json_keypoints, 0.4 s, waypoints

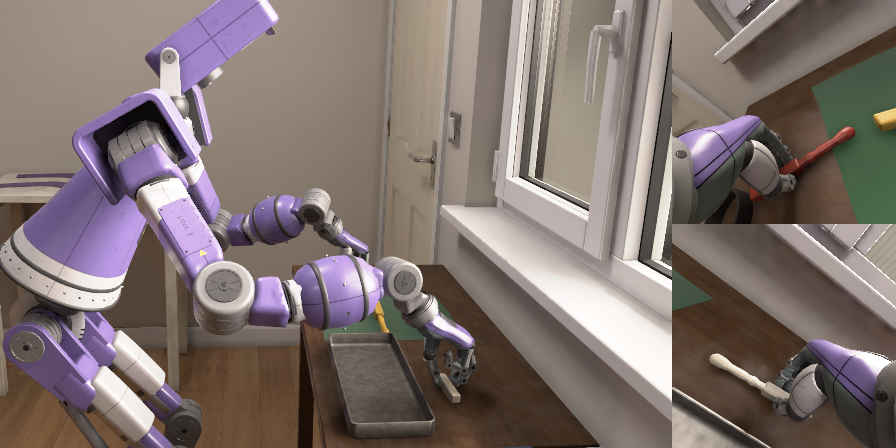R 610 -329 19, 0 0 -100, 100 2 0, 12, tips 15 33 124, 24 59 126, 6 60 125, -10 40 60. L 514 214 18, 0 0 -100, -94 -33 0, 13, tips 15 -31 124, 23 -60 126, 7 -60 125, -10 -40 60. Base. Camera 271 -1420 584, 12 96 -25, 99 -11 3
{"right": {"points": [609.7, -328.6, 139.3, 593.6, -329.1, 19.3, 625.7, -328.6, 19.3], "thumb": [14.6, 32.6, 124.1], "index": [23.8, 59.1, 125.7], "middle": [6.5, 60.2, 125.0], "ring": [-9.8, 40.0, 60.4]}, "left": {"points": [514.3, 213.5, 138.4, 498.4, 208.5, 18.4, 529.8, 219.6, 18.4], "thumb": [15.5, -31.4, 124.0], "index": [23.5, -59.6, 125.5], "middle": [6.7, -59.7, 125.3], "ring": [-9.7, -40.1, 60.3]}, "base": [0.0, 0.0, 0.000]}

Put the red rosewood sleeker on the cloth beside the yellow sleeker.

{"right": {"points": [609.0, -325.2, 161.1, 598.9, -325.6, 41.1, 618.9, -325.3, 41.1], "thumb": [16.7, 47.4, 119.3], "index": [22.1, 50.1, 122.8], "middle": [5.6, 54.2, 122.2], "ring": [-9.8, 41.0, 57.4]}, "left": {"points": [516.3, 207.9, 163.9, 506.4, 205.2, 44.0, 525.8, 211.7, 43.9], "thumb": [16.3, -44.9, 119.5], "index": [22.0, -52.0, 123.2], "middle": [6.3, -52.9, 122.5], "ring": [-9.7, -41.1, 56.6]}}
